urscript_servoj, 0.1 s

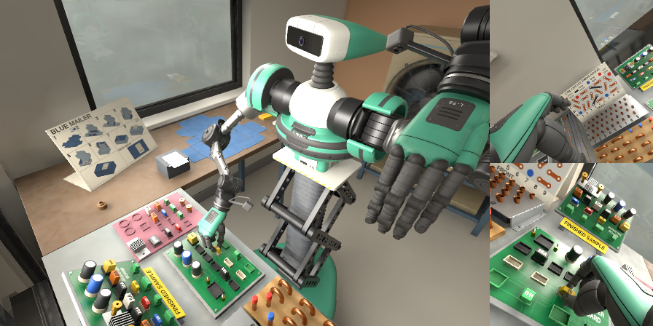R joints 34 35 -61 113 14 -74 67, 440 -43 31, -1 12 -99, 100 1 -1, 0, tips 15 35 124, 16 55 126, 6 44 68, -10 41 61, -21 40 55. L joints 116 70 -61 92 85 -105 21, 438 388 539, 0 0 -100, -100 0 0, 96, tips 15 12 123, 21 -106 124, 4 -106 125, -13 -107 122, -28 -104 102. Torso joints 308. Base. Camera 775 449 783, -56 -60 -57, -73 69 0
servoj([0.5980, 0.6043, -1.0646, 1.9740, 0.2361, -1.2992, 1.1755]) # right
rq_move(255) # right
set_thumb([0.015, 0.035, 0.124]) # right
set_index([0.016, 0.055, 0.126]) # right
set_middle([0.006, 0.044, 0.068]) # right
set_ring([-0.010, 0.041, 0.061]) # right
set_little([-0.021, 0.040, 0.055]) # right
servoj([2.0167, 1.2160, -1.0569, 1.6079, 1.4873, -1.8389, 0.3587]) # left
rq_move(0) # left
set_thumb([0.015, 0.012, 0.123]) # left
set_index([0.021, -0.106, 0.124]) # left
set_middle([0.004, -0.106, 0.125]) # left
set_ring([-0.013, -0.107, 0.122]) # left
set_little([-0.028, -0.104, 0.102]) # left
set_torso([0.308])
set_base([0.000, 0.000, 0.0000])

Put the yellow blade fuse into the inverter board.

servoj([0.5958, 0.6047, -1.0657, 1.9713, 0.2343, -1.2964, 1.1756]) # right
rq_move(252) # right
set_thumb([0.015, 0.033, 0.124]) # right
set_index([0.016, 0.056, 0.126]) # right
set_middle([0.006, 0.043, 0.069]) # right
set_ring([-0.010, 0.041, 0.060]) # right
set_little([-0.021, 0.040, 0.056]) # right
